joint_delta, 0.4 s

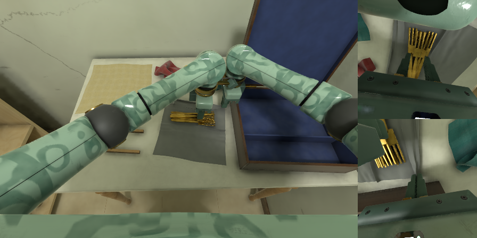R joints 63 26 -69 74 93 -105 -13, 536 -176 31, -1 0 -100, 100 0 -1, 2. L joints 59 -12 -61 56 78 -117 2, 488 -78 49, 1 1 -100, -100 6 -1, 32. Torso joints 344. Base. Head 0 58. Camera 133 0 566, 53 0 -85, 0 -100 0

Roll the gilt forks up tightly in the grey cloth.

R500500500500500500500501 L498512515520509475608497
